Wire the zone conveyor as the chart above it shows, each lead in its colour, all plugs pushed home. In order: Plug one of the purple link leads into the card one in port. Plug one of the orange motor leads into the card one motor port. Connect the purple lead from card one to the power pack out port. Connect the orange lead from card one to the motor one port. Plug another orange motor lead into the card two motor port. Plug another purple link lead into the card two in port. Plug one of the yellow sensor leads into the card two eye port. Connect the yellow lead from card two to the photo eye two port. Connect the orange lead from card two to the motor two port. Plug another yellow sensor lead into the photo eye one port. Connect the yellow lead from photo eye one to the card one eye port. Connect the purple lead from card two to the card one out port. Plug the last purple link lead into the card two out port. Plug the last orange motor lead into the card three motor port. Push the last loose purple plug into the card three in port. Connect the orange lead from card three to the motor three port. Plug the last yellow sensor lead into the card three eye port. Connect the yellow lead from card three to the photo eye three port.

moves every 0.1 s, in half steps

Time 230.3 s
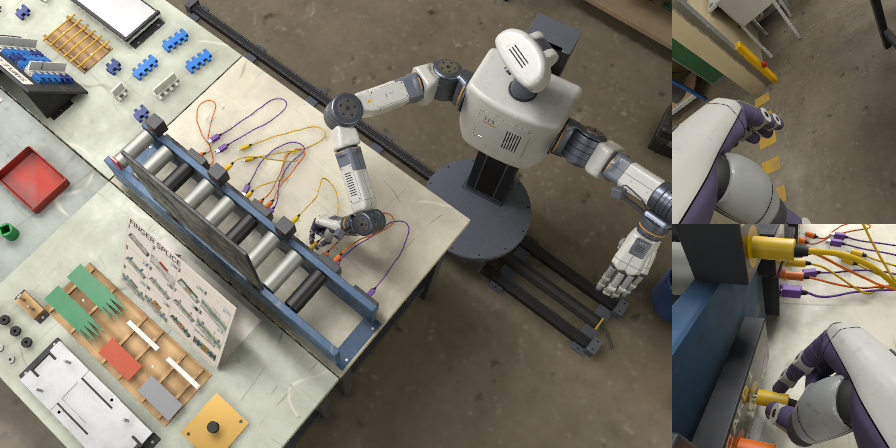C567 R464957424456581461434500575001t514534624i516556626m507545562r490543556l478541551e487893498 L647867372500600500552500585096t515512623i521394624m504394625r487393622l472396602e708882411

R491504487
R491504487500502500500
R491504487
R490504484
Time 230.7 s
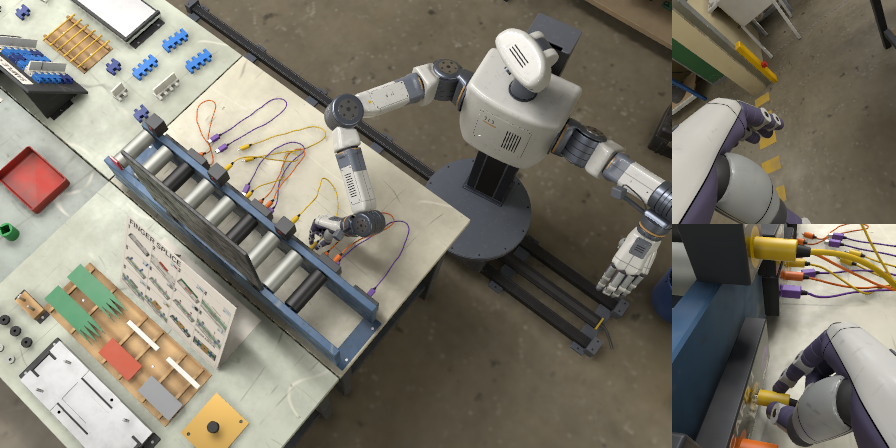C567 R464957423455581462435500576001t514535624i516556626m507545562r490543556l478541551e488893497 L647867372500600500552500585096t515512623i521394624m504394625r487393622l472396602e708882411

R490504484497500501500
R490506484t506535482i508463477
R490506484
R490506484
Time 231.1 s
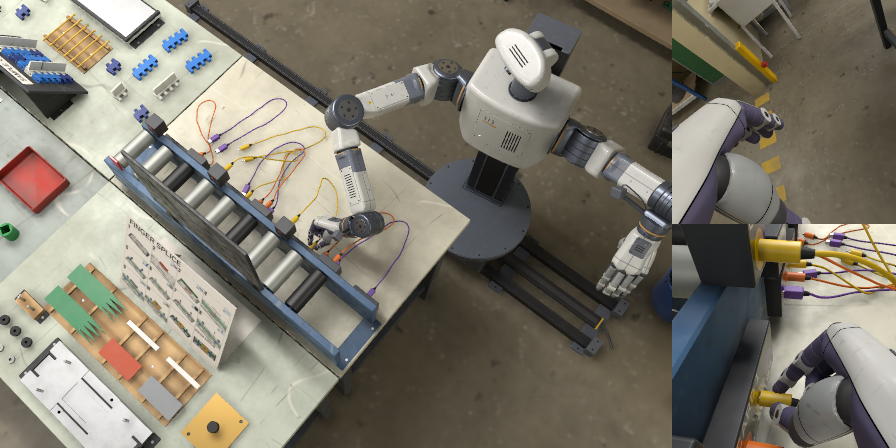C567 R463956423455580462435500576000t511536623i516556626m507545562r490543556l478541551e488893497 L647867372500600500552500585096t515512623i521394624m504394625r487393622l472396602e708882411

hold
R494506489
hold
Rt510534483
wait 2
R495508487
Rt511535483i508463478
R493508486
hold
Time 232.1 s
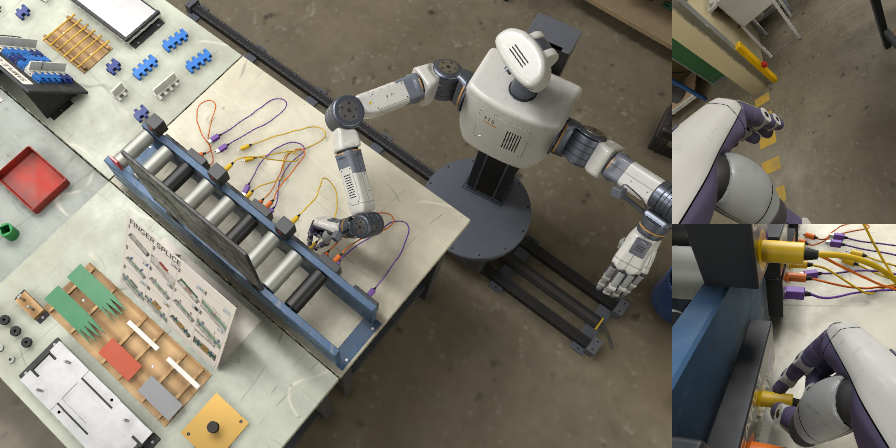C567 R463956422455580462436500577000t510536623i516556626m507545562r490543556l478541551e488894496 L647867372500600500552500585096t515512623i521394624m504394625r487393622l472396602e708882411

R493508486
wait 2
R497504492500500500500t507518493i504480491
R499500497t501500500i500499500
R500500500500500500500t500498500i500502500
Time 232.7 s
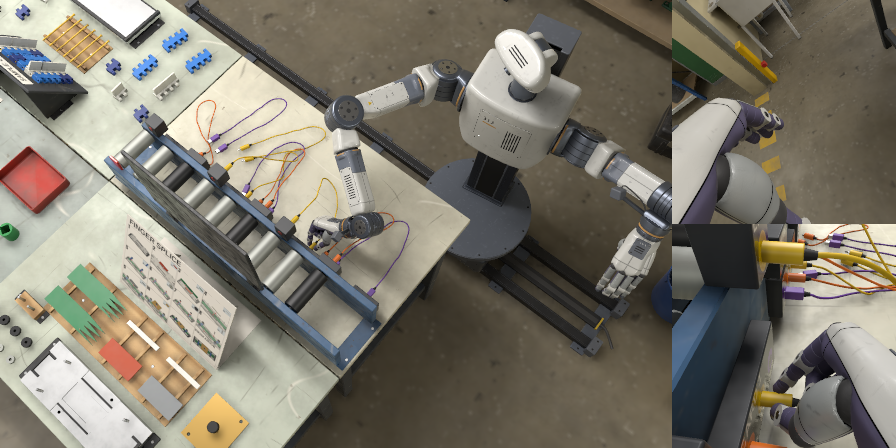C567 R463956422454581462436500577001t510535623i516557626m507545562r490543556l478541551e488893496 L647867372500600500552500585096t515512623i521394624m504394625r487393622l472396602e708882411

R500498500t500496500i500504500
R503490504t501491500i499510499m500500502r500499502l500499501
R509478509t504490501i499512499m500497504r500496503l501497503
R519464526500494500500t504494501i499507500m500499505r500499505l501498505
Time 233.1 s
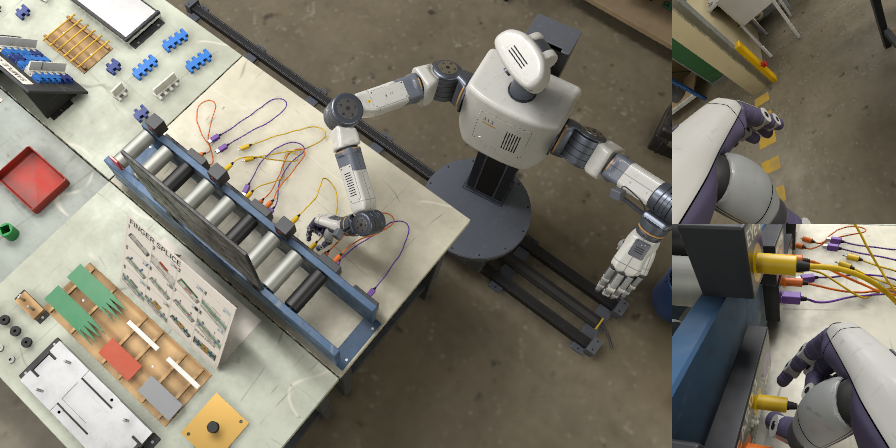C567 R464953423455580462435500576016t512525624i515569625m507543565r490540558l479539553e488892498 L646867372500600500552500585096t515512623i521394624m504394625r487393622l472396602e708882411

R526454543500488500500t503499501i500502500m500498505r500499503
R535452561500478500500i500499500m500500506r500501505e479464578
R542460575498468499500t501501500m500500502l500500502e476472597
R546466581498464499500m500500502e479480611
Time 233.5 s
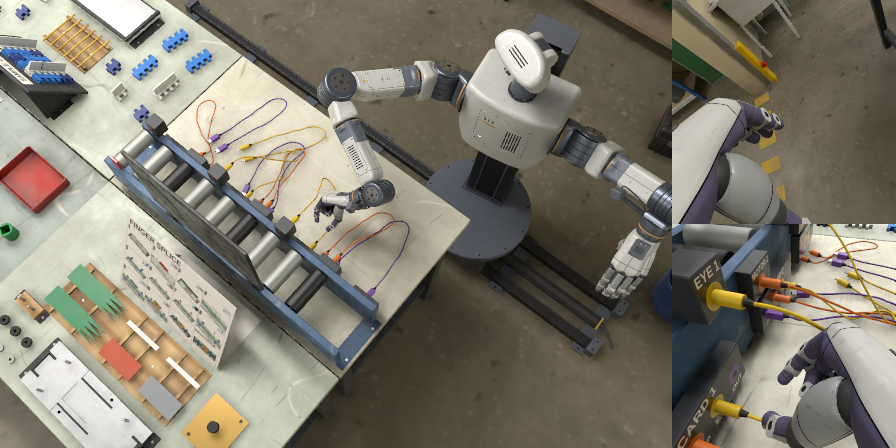C567 R473943437462580453422500563015t514525624i515569625m507543570r490541564l479539557e483885514 L646867372500600500552500585096t515512623i521394624m504394625r487393622l472396602e708882411

R546466581500464500500t501500500m500500502r500500502l500500502e483494611
R542468575499468502500e490502606
R537472566499472502500m500500502l500500502
R526480548500480500500m499501502r500499501
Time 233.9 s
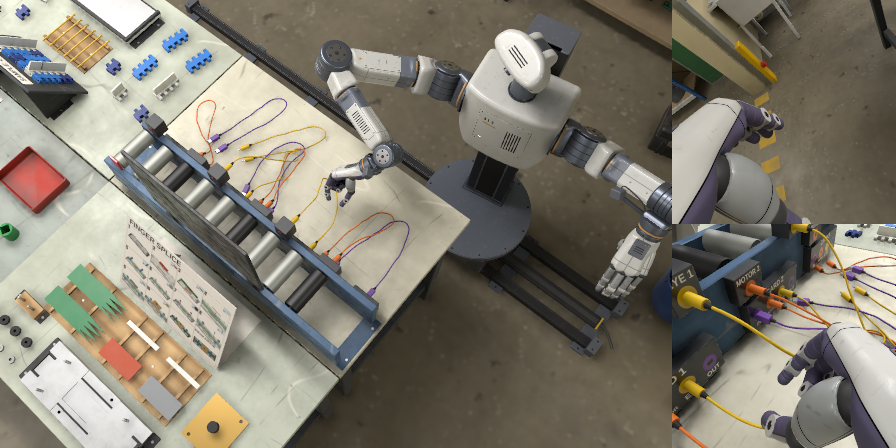C567 R481937451472579446411500545015t515525624i515569625m507543573r490541565l478539559e481885537 L646867372500600500552500585096t515512623i521394624m504394625r487393622l472396602e708882411

R516486527500486500500
R507496512
hold
hold
hold
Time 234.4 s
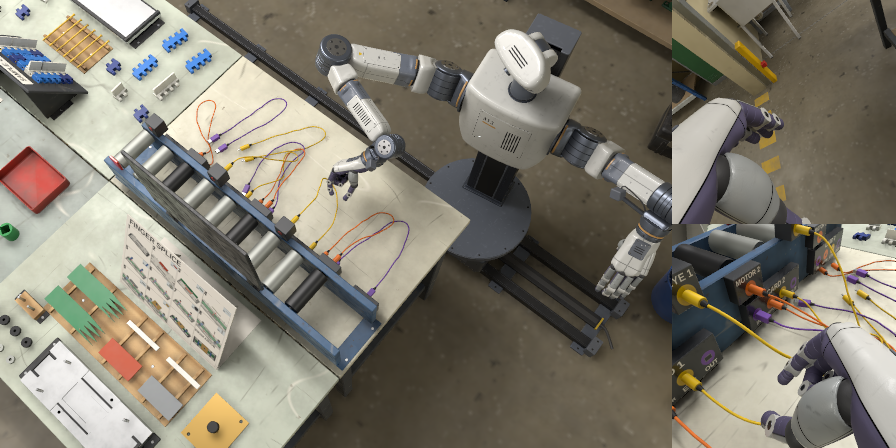C567 R483936455476579444408500540016t515525624i515569625m506543574r490540566l478539559e481887543 L646867372500600500552500585096t515512623i521394624m504394625r487393622l472396602e708882411

hold
B499494500
B497483500
R497500501 B495470500
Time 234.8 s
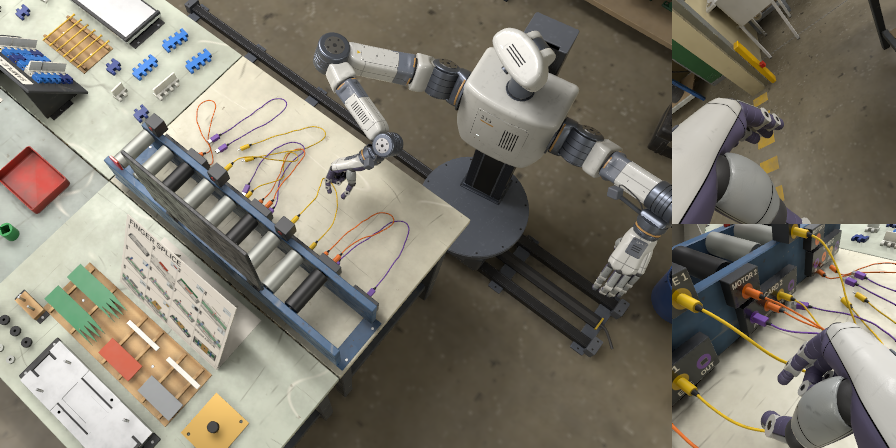C567 R481935457475579445408499540016t515525624i515569625m506543574r490540566l478539559e479887545 L644867374500600501552500585096t515512623i521394624m504394625r487393622l472396602e706882413

B494459500
R493502506 B493450500
B491444500
B490439500
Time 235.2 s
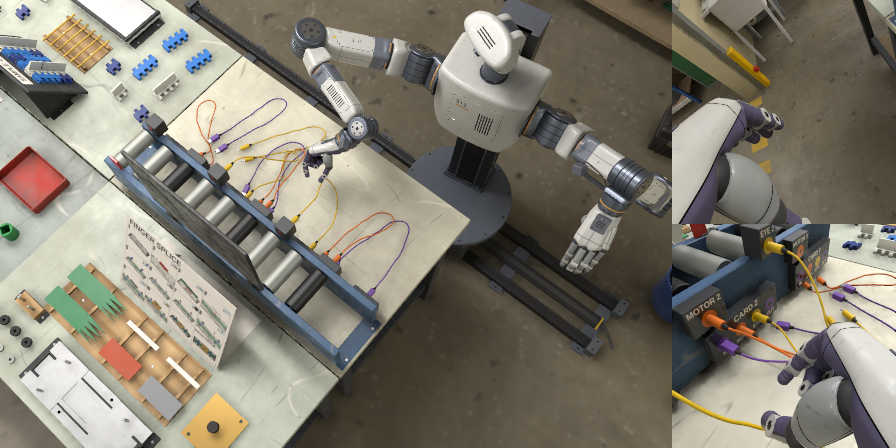C567 R462936472475579444408500540016t515525624i515569625m506543574r490540566l478539559e463887558 L625867389500600500552500585096t515512623i521394624m504394625r487393622l472396602e689882426

B490437500
B490438500
B491441500
B492447500
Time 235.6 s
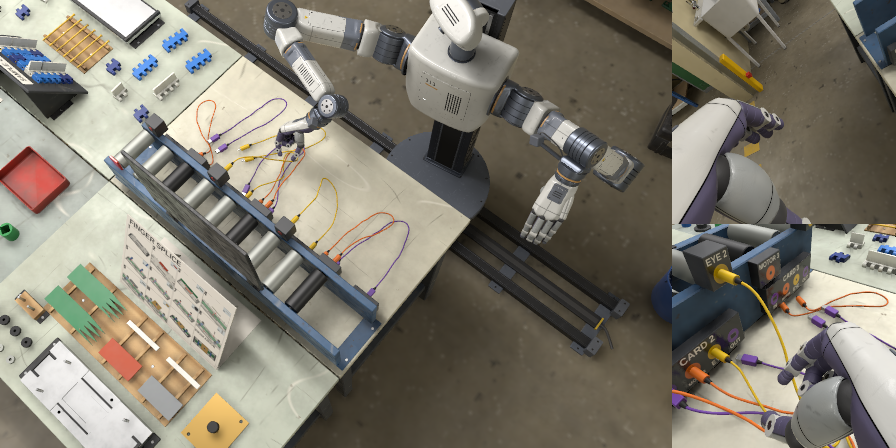C567 R441936490476579444408500540016t515525624i515569625m506543574r490540566l478539559e441887576 L604867408500600500552500585096t515512623i521394624m504394625r487393622l472396602e668882444

B493454500
B494464501
B496475500
B498487500
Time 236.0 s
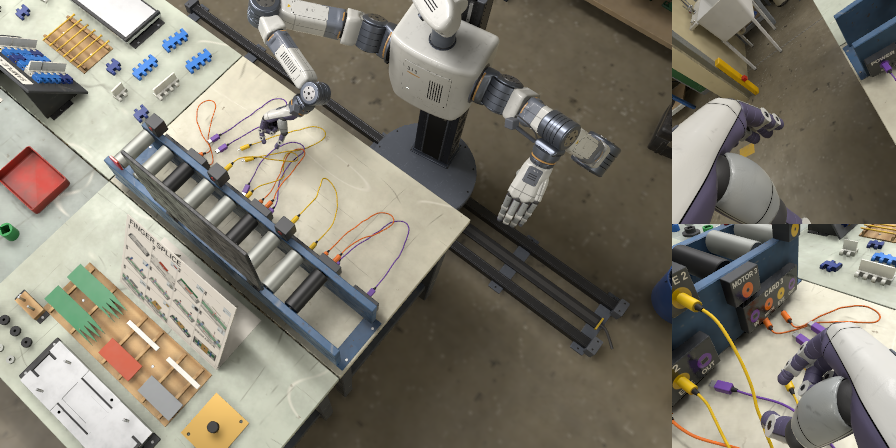C567 R430936500476579444408500540016t515525624i515569625m506543574r490540566l478539559e428887587 L593866417500600500552500585096t515512623i521394624m504394625r487393622l472396602e656882455

hold
hold
hold
hold
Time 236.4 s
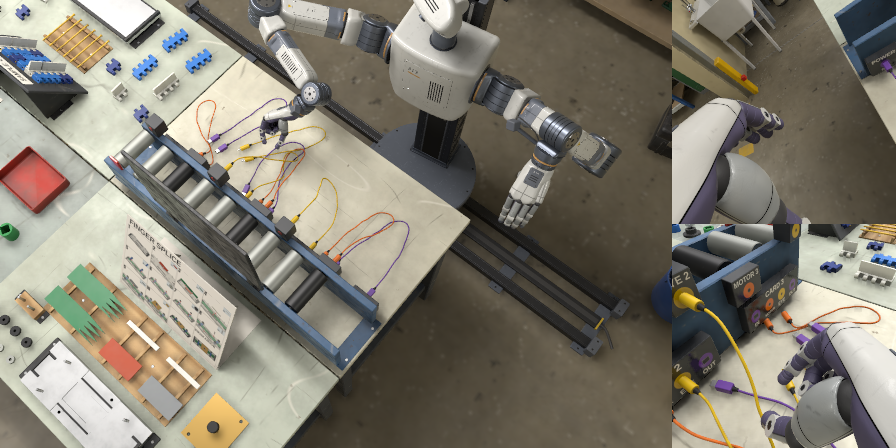C567 R431935499476579444408500540016t515525624i515569625m506543574r490540566l478539559e428887588 L594867416500600500552500585096t515512623i521394624m504394625r487393622l472396602e655882456

hold
hold
hold
hold
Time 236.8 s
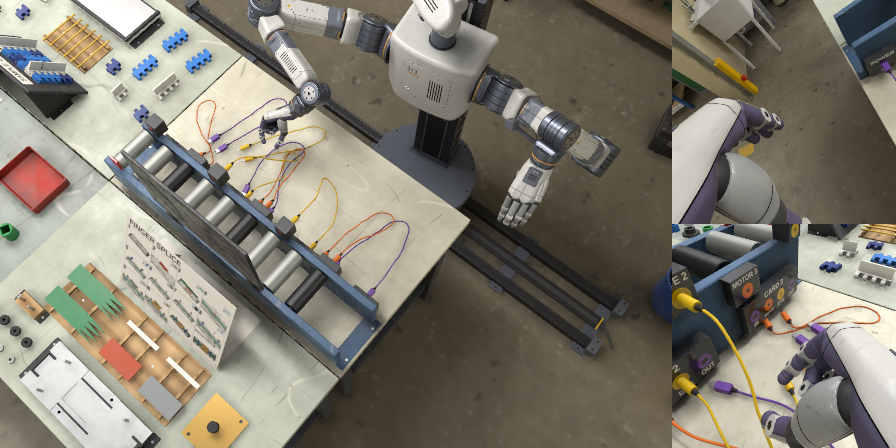C567 R430936500476579444408500540016t515525624i515569625m506543574r490540566l478539559e428887588 L594867417500600500552500585096t515512623i521394624m504394625r487393622l472396602e655882456

R489506504500496500500t500497500i500502500
R474514508500490500500
R450524516500480500500
R433532521500472500500
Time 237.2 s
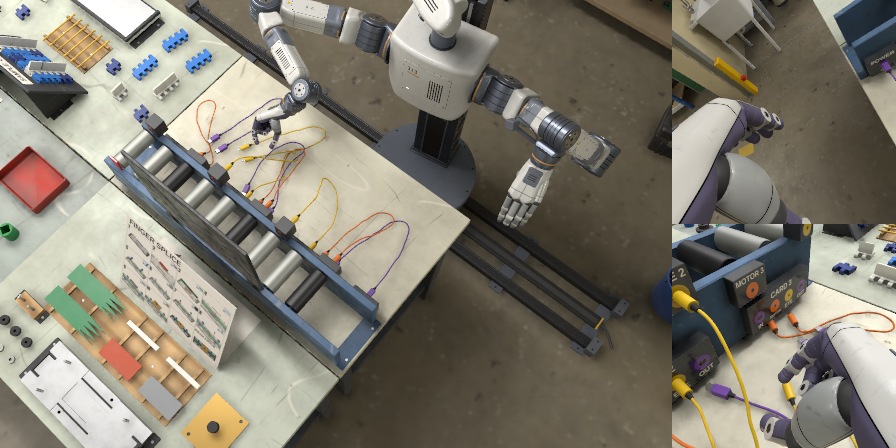C567 R425938501480580443405500533019t515523624i515571625m506543574r490540566l478539559e428892596 L594867417500600500552500585096t515512623i521394624m504394625r487393622l472396602e655882456

R423544519500466500500
R421550509500464500500
R433554482500468500500
R451556455500472500500
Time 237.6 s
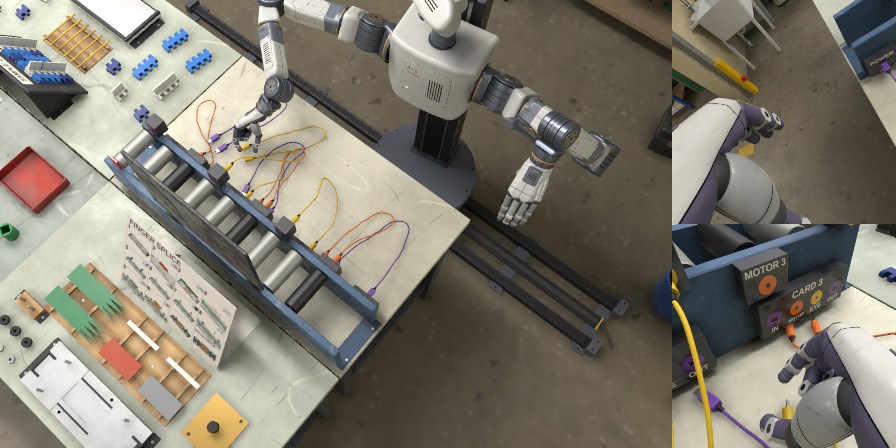C567 R409950500497580440400500506020t515522624i515571625m506544574r490540566l478539559e431903611 L593867417500600500552500585096t515512623i521394624m504394625r487393622l472396602e655882456

R471552435499476502500e483502457
R485548429497482501500e481500438
R496542429498490499500e480494429
R505530434500494500500e484488426
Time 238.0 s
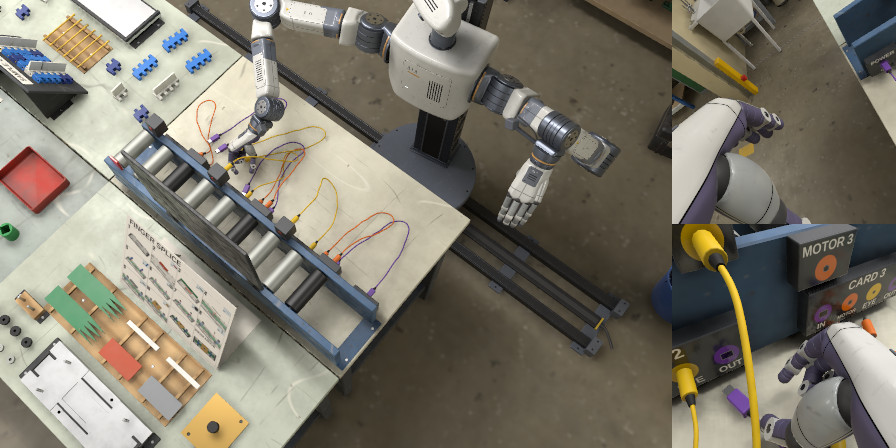C567 R406960486503580440400500495020t515522624i515571625m506544574r490540566l478539559e427902599 L593867417500600500552500585096t515512623i521394624m504394625r487393622l472396602e655882456

R509520447
R508512464
R503506484
hold
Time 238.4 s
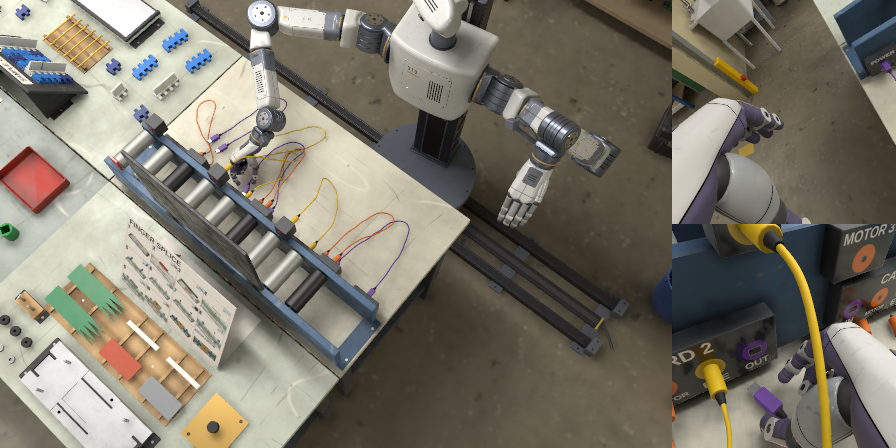C567 R407962480504580440400500494020t515522624i515571625m506544574r490540566l478539559e426901590 L594867417500600500552500585096t515512623i521394624m504394625r487393622l472396602e655882456

R500500500
hold
R501502498500502500500t500506500i500495500
R503512493500516500500
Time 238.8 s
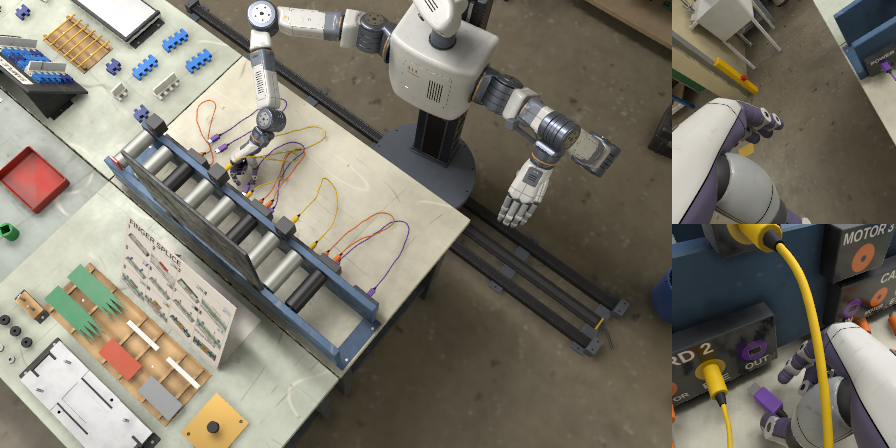C567 R407962480503580440400500494018t515524624i515570626m506544574r490540566l478539559e426901589 L594867417500600500552500585096t515512623i521394624m504394625r487393622l472396602e655882456

R505524489500528500500t500505500i500495500
R502528490500524500500t500504500i500495500
R500524496500514500500t500504500i500495500
R500512500t500504500i500494500
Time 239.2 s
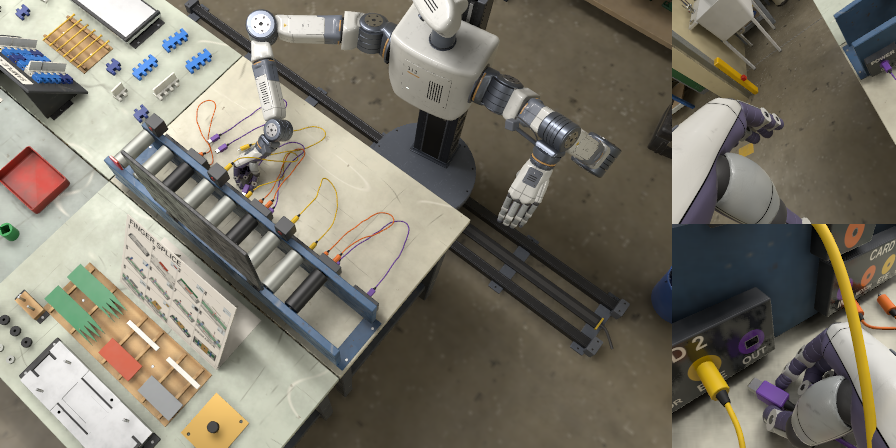C567 R407967478494580440401500510008t515530624i515563626m506543574r490540566l478539559e425902582 L594867417500600500552500585096t515512623i521394624m504394625r487393622l472396602e655882456

R502506501t500504500i500494500
Rt499504500i500494500
R500506500t500506498i501492497m500500499
R500508500t501514495i503486494m500500497r500500497l501501498
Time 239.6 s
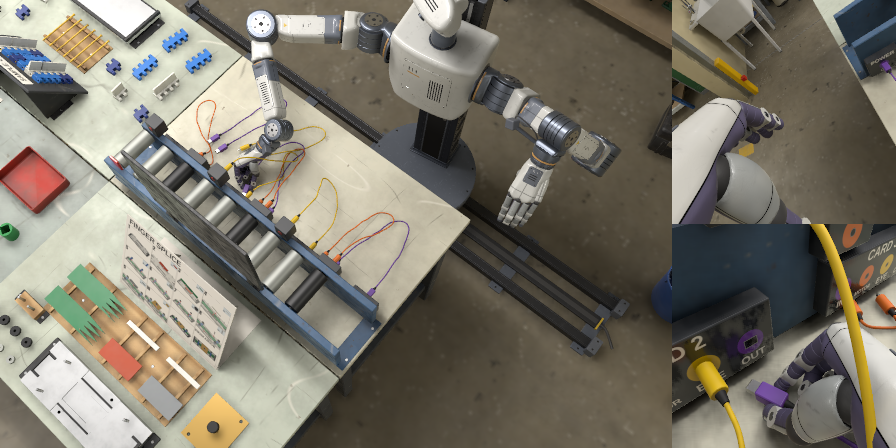C567 R408968478493579440401500511005t516532625i516559626m506544574r490540566l478539559e425902581 L594867417500600500552500585096t515512623i521394624m504394625r487393622l472396602e655882456

Rt501520492i503481491
Ri503482493m500500497r500500497l501501497
Rm500500497r500500497
R500502500m500500497r500500497l500500498
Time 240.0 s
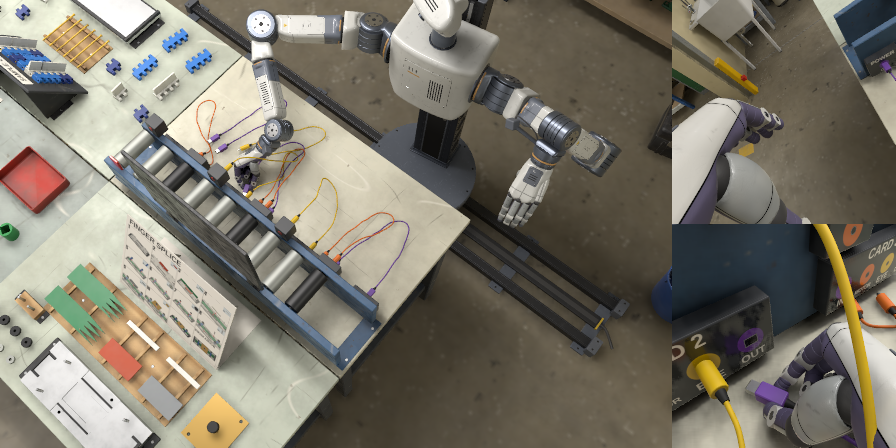C567 R408968478493580440401500511003t516533624i516559625m506544570r490540562l479540556e425902581 L594867417500600500552500585096t515512623i521394624m504394625r487393622l472396602e655882456

R499496502t500519494m500500497r500500497l500500498
R498490510
R499482522t501512496i502487495m500500497r500501497l500501498
R501470540t502507498i501491497l500501498
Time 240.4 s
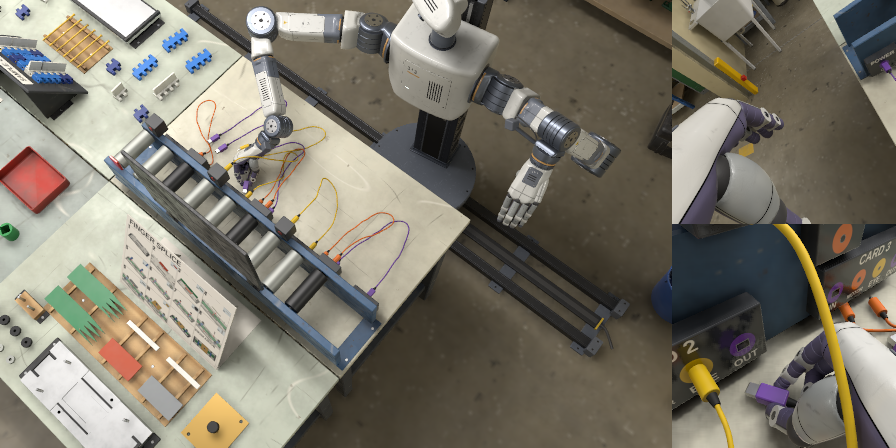C567 R407965481494580440401500511003t514533624i516559625m506544566r491541558l479541553e425902584 L593867417500600500552500585096t515512623i521394624m504394625r487393622l472396602e655882456

R503460559m500500497l500501498
R511452576m500500497r499501498l500501498
R520448585500502500500t502509498
R539444580500506500500t502511497i501489496m500501498r499501499
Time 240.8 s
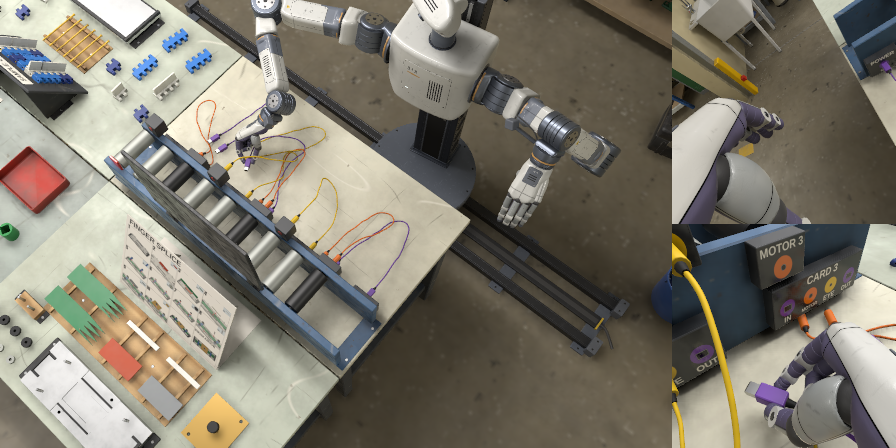C567 R411955498493580440401500512004t515533624i516559625m506544563r490542556l478542551e428903602 L593867417500600500552500585096t515512623i521394624m504394625r487393622l472396602e655882456

R561444564500512500500t503514496i502487496r500502499
R581450538500520500500t503515495i503485495
R595456514500526500500t503517494i503483493e485466442
R604466491501528498500t503519493i503481492e477444394
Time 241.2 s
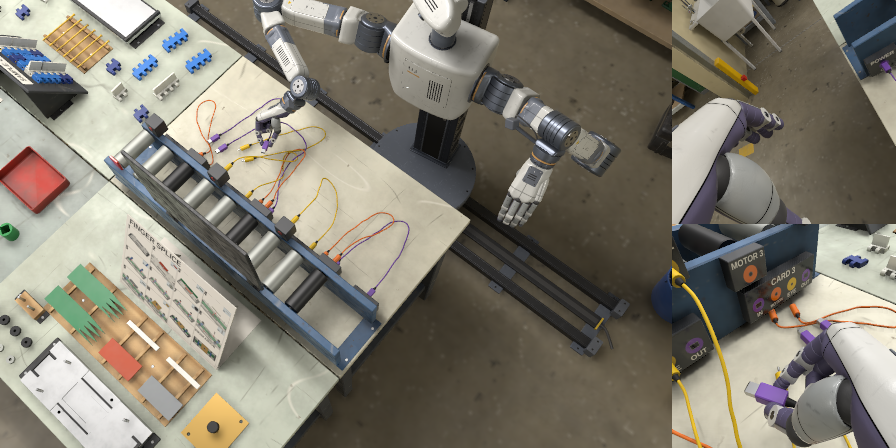C567 R428944505484579441404500527004t515534624i516559625m506545562r490543556l478542551e429901604 L594867417500600500552500585096t515512623i521394624m504394625r487393622l472396602e655882456

R605474474503526499500e481432356
R600486456502524501500
R595494439500522500500e514440316
R591502428501520498500e540432316
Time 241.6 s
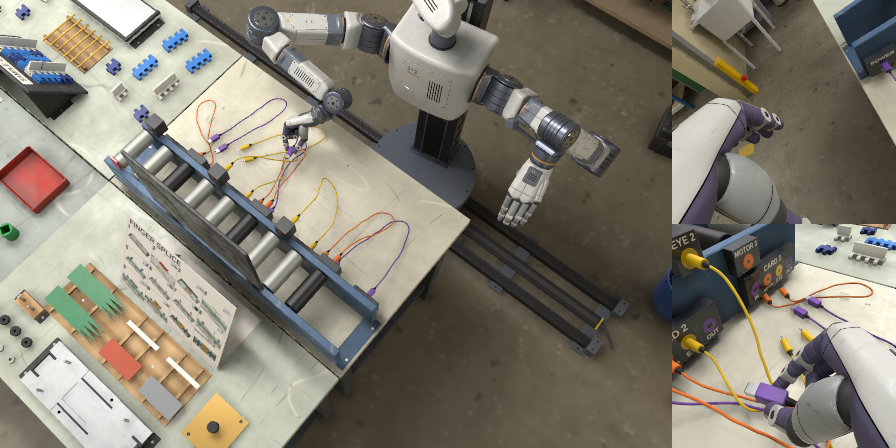C567 R449941495474579445410500543003t515534624i517559625m506545562r490543556l478542551e428888571 L593867417500600500552500585096t515512623i521394624m504394625r487393622l472396602e655882456

R588506426501518498500e564424331
R588506426502516501500e586422346
R588504426502516501500e600430363
R584506425501516498500e614438381
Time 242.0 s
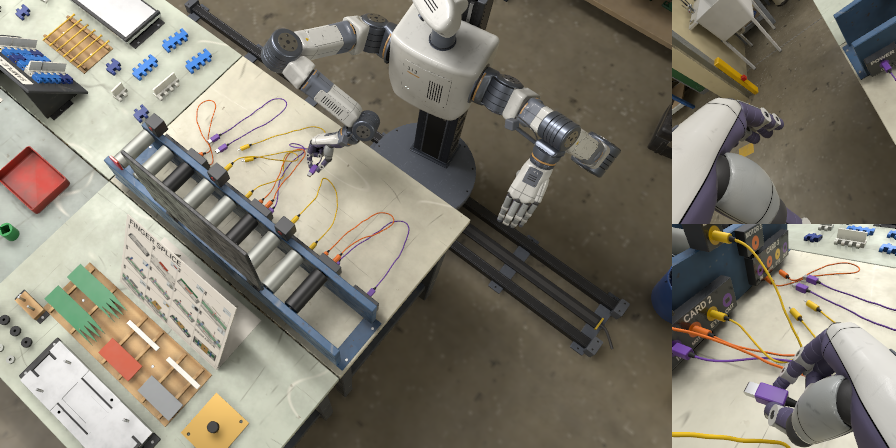C567 R467943480467579449416499554003t515534624i517559625m506545562r490543556l478542551e445873537 L594867417500600500552500585096t515512623i521394624m504394625r487393622l472396602e655882456

R575508420499516497500e607462400
R555516411500512500500e584502416
R535524402500508500500e564530426
R510532399500504500500
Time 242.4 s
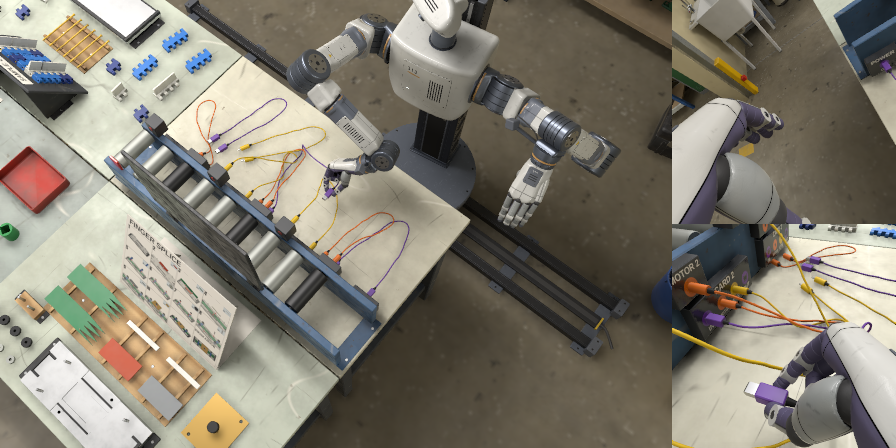C567 R477946463463579452421500561003t515534624i517559625m506545562r490543556l478542551e464871518 L594867417500600500552500585096t515512623i521394624m504394625r487393622l472396602e655882456

R490534400498502499500e527554453
R461538413t504518494e508556468
R437538428
R424532440
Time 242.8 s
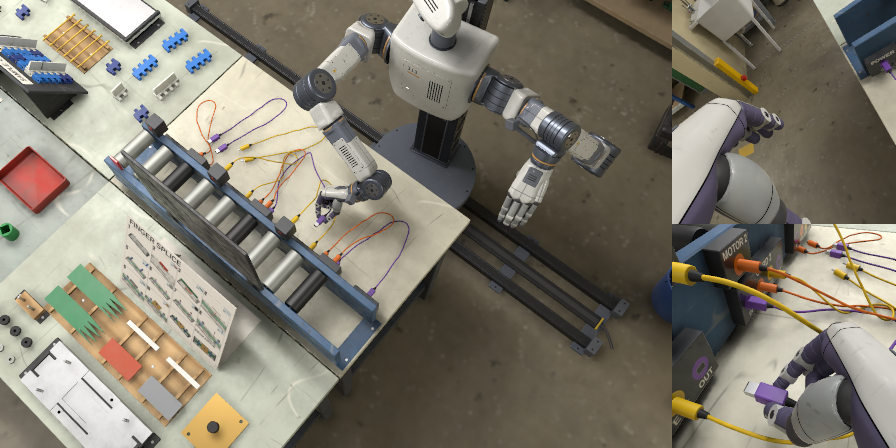C567 R469954442462579452422500563003t516534624i517559625m506545562r490543556l478542551e468881510 L594867417500600500552500585096t515512623i521394624m504394625r487393622l472396602e655882456

R426524450
R445514463t501519493i502480492e486532498
R465506475e485532499
R484500488e488522501
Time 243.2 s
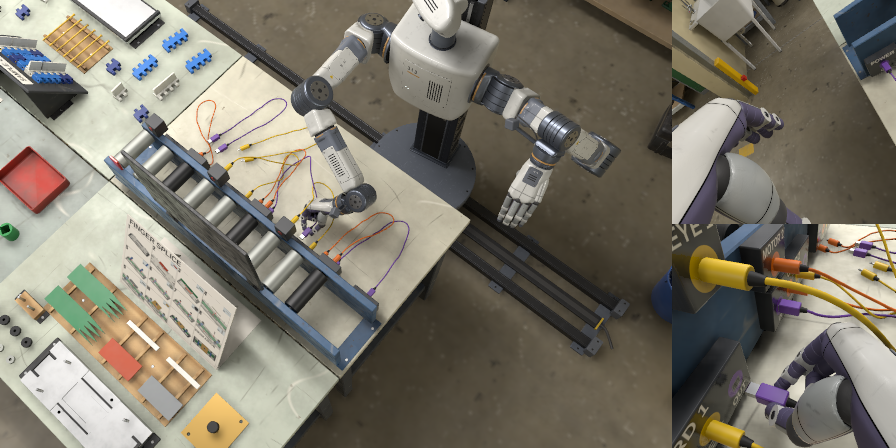C567 R459957435463579452422500562003t515534624i516559625m506545562r490543556l478542551e466888509 L594867417500600500552500585096t515512623i521394624m504394625r487393622l472396602e655882456

Rt502513496i503486495
Rt502508498i502491497
Rt501508498
hold
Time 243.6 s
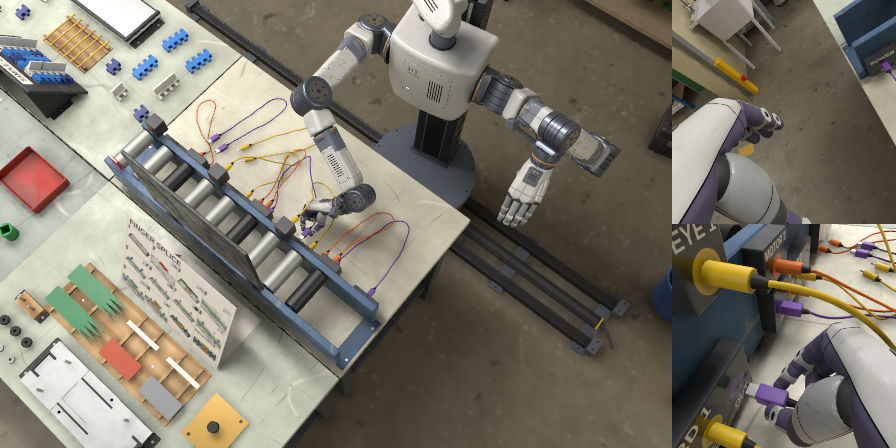C567 R459957435462579452422500562004t514533624i516559625m506545562r490543556l478542551e465889510 L594867417500600500552500585096t515512623i521394624m504394625r487393622l472396602e655882456

R498502499
R496500498500498500500
R493500497498496499500
R493500497497496496500
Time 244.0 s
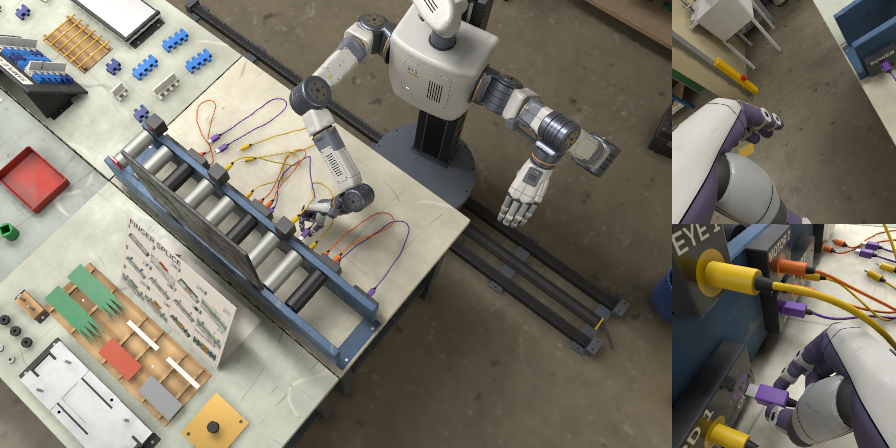C567 R458957434463579451421501561004t514533624i516559625m506545562r490543556l478542551e464889510 L594867417500600500552500585096t515512623i521394624m504394625r487393622l472396602e655882456

R493500497497496496500
R492500494
R493500492t503509497
R493500488500502500500
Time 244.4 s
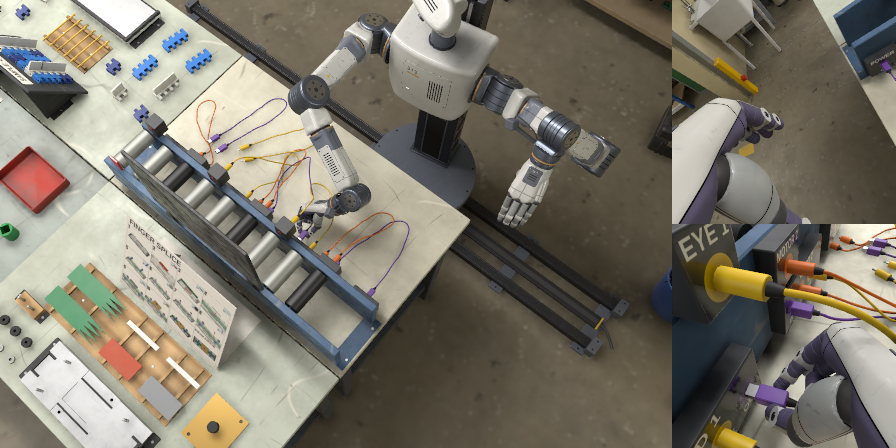C567 R456957433465579450420503560004t514533624i516559625m506545562r490543556l478542551e463889511 L594867417500600500552500585096t515512623i521394624m504394625r487393622l472396602e655882456

R493500488500504500500
R494500490500504500500t503510498i501490497
Rt502512497i501488496
Rt502510498i501490497
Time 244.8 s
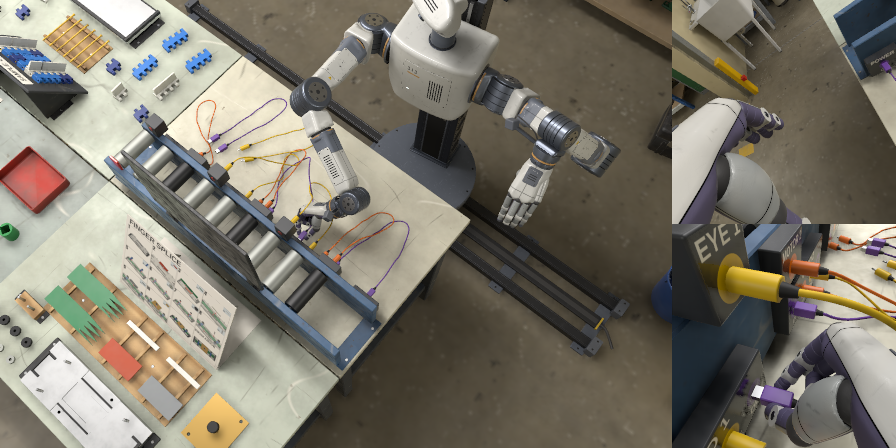C567 R455957431464579451421503561004t515533624i516559625m506545562r490543556l478542551e464890510 L594867417500600500552500585096t515512623i521394624m504394625r487393622l472396602e655882456

hold
Rt502514496i502486495m500500501r500500501
Rt503522491i504477490
R497502496500502500500t505530486i506469485
R497502496500504500500t505533484i505465481
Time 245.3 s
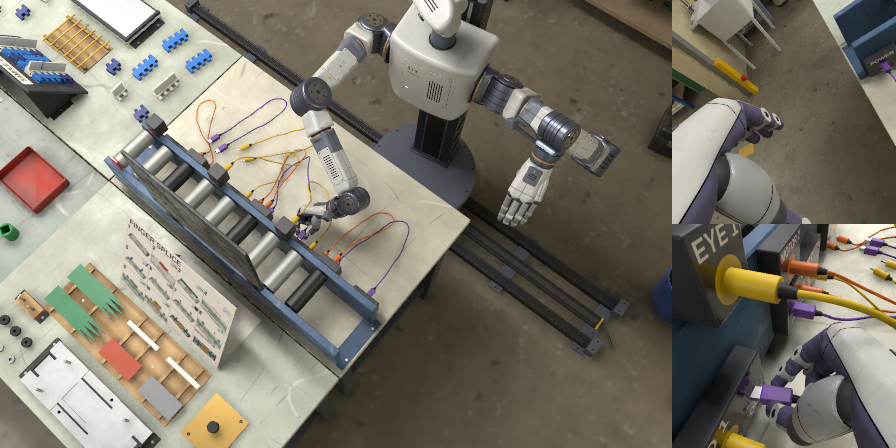C567 R455957432464579451422503562002t514536623i518560626m506545563r490543556l478542551e464891510 L594867417500600500552500585096t515512623i521394624m504394625r487393622l472396602e655882456

R499500493500506500500t506533484i504463479
R499502493500508500500r500500499
R500502491500508500500i507464480
R498502490500508500500t508533483
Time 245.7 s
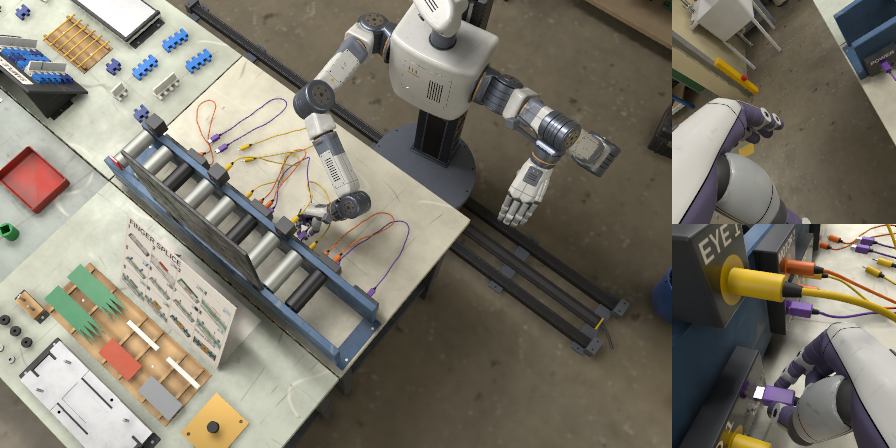C567 R455957431461579453425503566002t513536623i516560625m506545563r490543556l478542551e467892508 L594867417500600500552500585096t515512623i521394624m504394625r487393622l472396602e655882456

R496502489500508500500
R497504492500506500500
R497502492499506502500
R495502491497506501500
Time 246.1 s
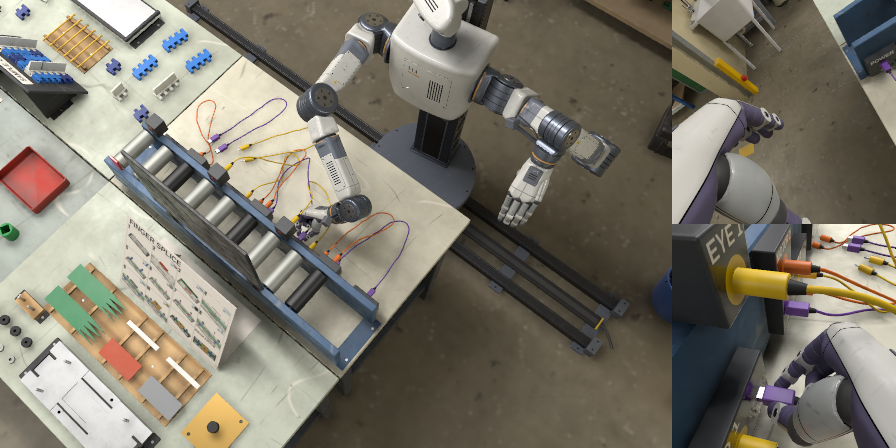C567 R455957430458579455429502570001t513536623i516560625m506545563r490543556l478542551e469893506 L594867417500600500552500585096t515512623i521394624m504394625r487393622l472396602e655882456

R494504489498506499500
R493504488500506500500
R493504488500506500500
R493504488
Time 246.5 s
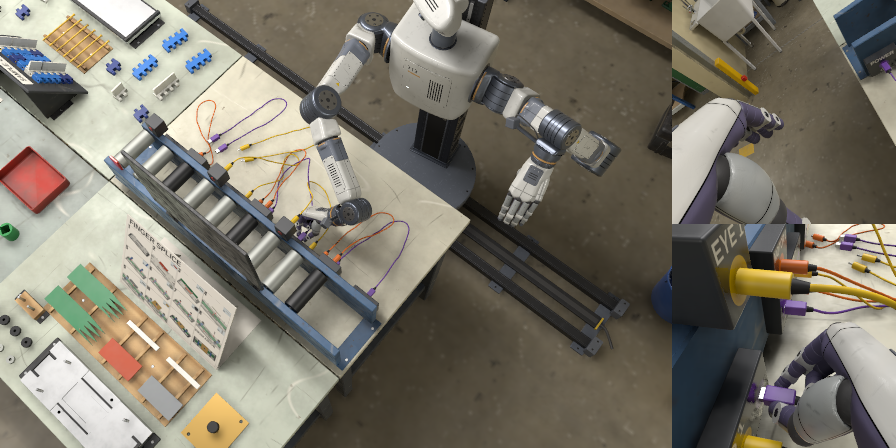C567 R455957429457579457432503573001t512537623i515560626m506545563r490543556l478542551e471895505 L594867417500600500552500585096t515512623i521394624m504394625r487393622l472396602e655882456

R493504488500504500500e504516495
R491504487t510531484m500500499e503520495
Re499518497
R491504487497500501500
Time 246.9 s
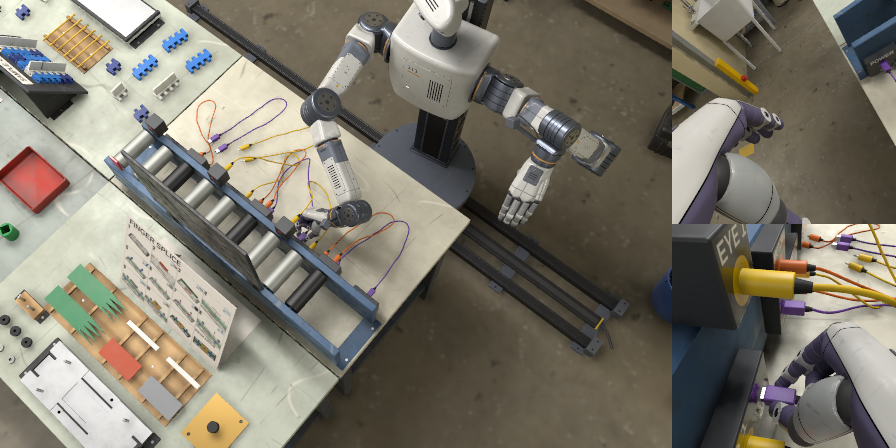C567 R455957429456580458433502575001t512537623i515560626m506545562r490543556l478542551e471897504 L594867418500600500552500585096t515512623i521394624m504394625r487393622l472396602e655882456

R489504486
hold
hold
R495504496500500500500t508524490i506471487
R498502499t503509497i502490497
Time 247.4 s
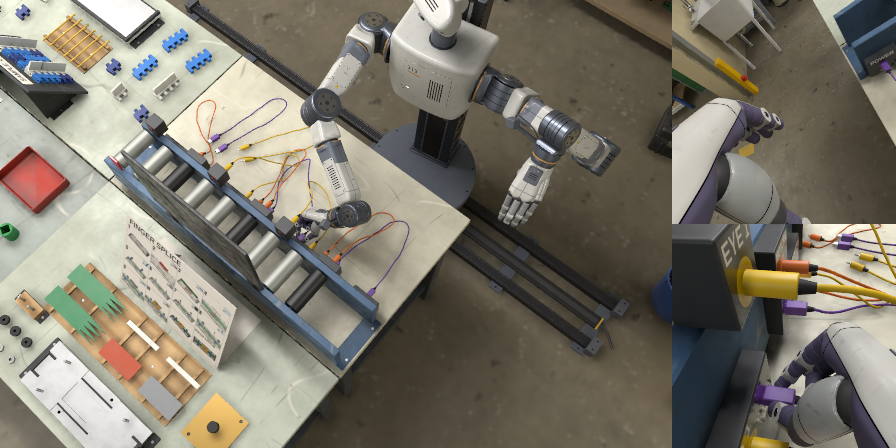C567 R454957429456579458434503575001t513536623i515560626m506545562r490543556l478542551e471898504 L594867417500600500552500585096t515512623i521394624m504394625r487393622l472396602e655882456

R498500499t500499500i500501500
R500500500t500497500i500503500
R503490504t500496500i499504500
R508476511t501490500i499509499m500499505r500498504l501498502
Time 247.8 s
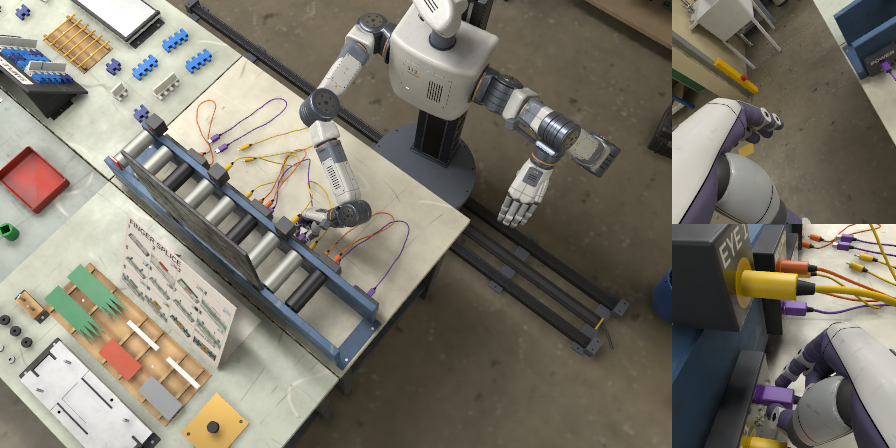C567 R455956429456579458433503575006t513533623i515564626m506545562r490543556l478542551e470897505 L594867417500600500552500585096t515512623i521394624m504394625r487393622l472396602e655882456

R525462527500498500500t502491501i500507499m500499504l500499503
R541454544502496501500i500503500m500499508r500498507l500498506
R556456560502492501500t501498501m500500505r500500504l500499504
R568462572502488501500m500500506r500500504l500500502
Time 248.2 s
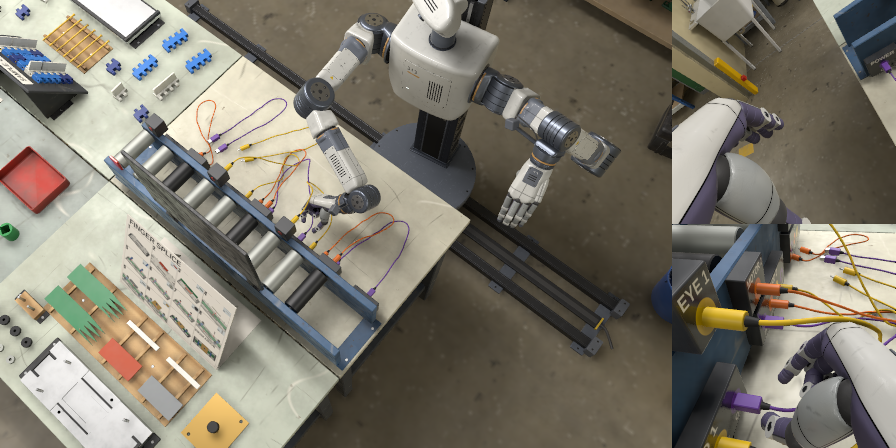C567 R463947437457579457431502572018t515524624i515570626m506544570r490541563l478539556e466888509 L594867417500600500552500585096t515512623i521394624m504394625r487393622l472396602e655882456

R570466577504488502500m500499503l500500502e492438527
R561470582504490502500m500500502r500500502l501499502e505422527
R530476591504492502500m500500502r500500502l501499502e493426539
R490484597r500499501e463448555
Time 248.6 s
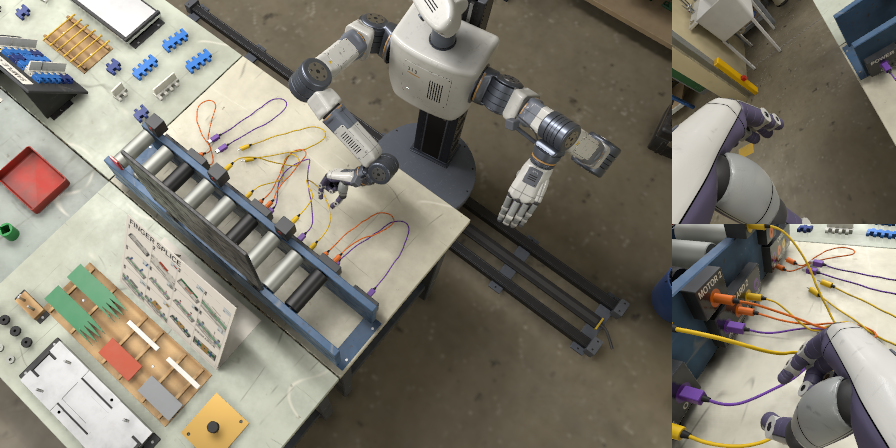C567 R475941455459579454425500566017t515524624i515570626m506543573r490541565l479539559e464874516 L594867417500600500552500585096t515512623i521394624m504394625r487393622l472396602e655882456

R451492590l500500501e451458566
R427500580501504498500e453460571
R420502577e448472577
R422502576503504499500e443488579
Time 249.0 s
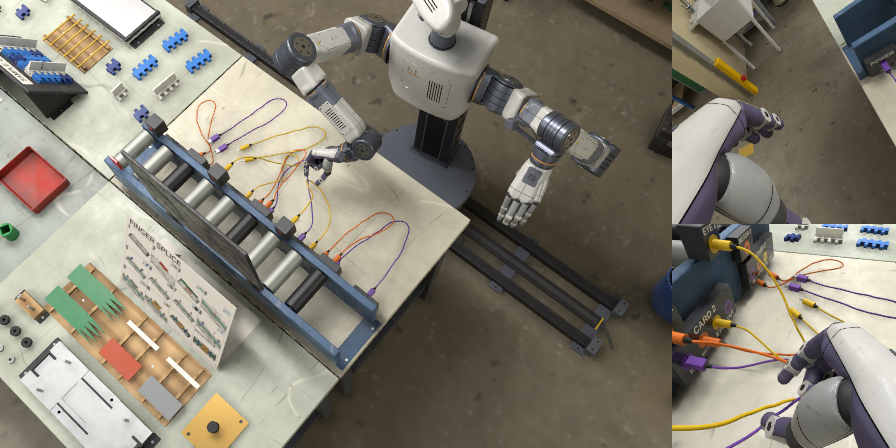C567 R461940473459579454426500567017t515524624i515570626m506543574r490540566l479539560e453866531 L593867417500600500552500585096t515512623i521394624m504394625r487393622l472396602e655882456

R420500575502506501500e444496582
R419502574500506500500e448500588
R419502574500504500500e447510594
R420502577500504500500e444524604
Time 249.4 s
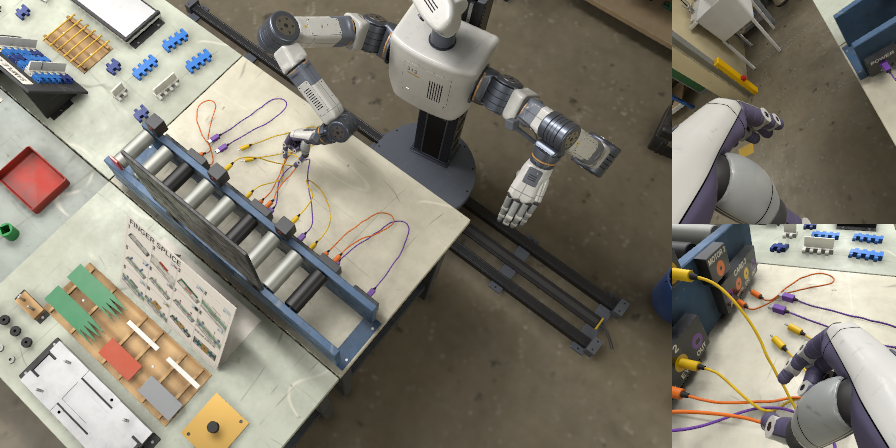C567 R444940489458579456428500569017t515524624i515570626m506543574r490540566l479539560e441866551 L594867417500600500552500585096t515512623i521394624m504394625r487393622l472396602e655882456

R420502577502506501500e453526604
R419502574e466524605
R419506568500506500500e470530605
R416510566500506500500e469558609
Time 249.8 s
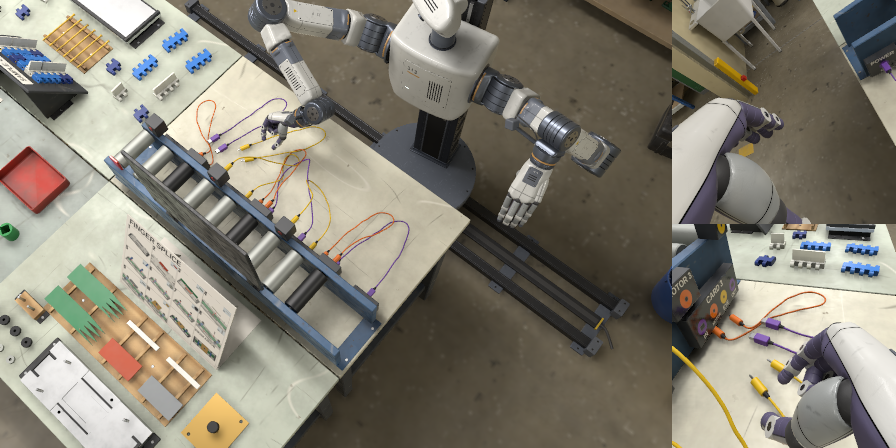C567 R426941505457580458430500571017t515524624i515570626m506543574r490540566l479539560e433873574 L594867417500600500552500585096t515512623i521394624m504394625r487393622l472396602e655882456

R413518558500508500500e470582601
R408528554499510502500e477598586
R405534546499510502500e488582572
R407536542501510503500e496566560
